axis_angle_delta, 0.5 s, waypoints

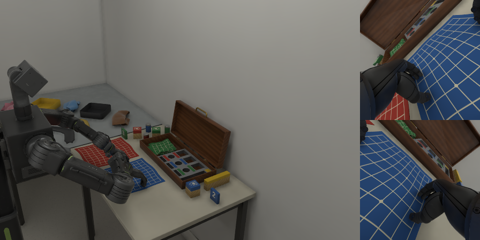R 493 -109 15, 0 -1 -100, 100 -4 0, 44, tips 12 11 104, 17 68 105, 4 68 105, -10 69 102, -23 70 92. L 500 93 15, 0 0 -100, -100 4 0, 44, tips 13 -11 104, 18 -67 105, 3 -68 105, -10 -68 102, -23 -70 92. Base. Camera -118 -1412 1048, 50 75 -42, 84 -55 2

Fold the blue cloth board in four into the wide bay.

right position: 0.0 0.0 -0.4; rotation: 0.04 -1.00 0.07 0.6; thumb: 0.0 0.0 0.0; index: 0.0 0.0 0.0; middle: 0.0 0.1 0.0; ring: 0.0 -0.2 0.0; little: 0.0 -0.2 0.0
left position: 0.0 0.0 -0.4; rotation: -0.03 -1.00 -0.02 0.6; gripper: 4.3; thumb: 0.0 -0.1 0.0; index: 0.0 0.0 0.0; middle: 0.0 0.0 0.0; ring: 0.0 0.2 0.0; little: 0.0 0.1 0.0
base: 0.0 0.0 0.0
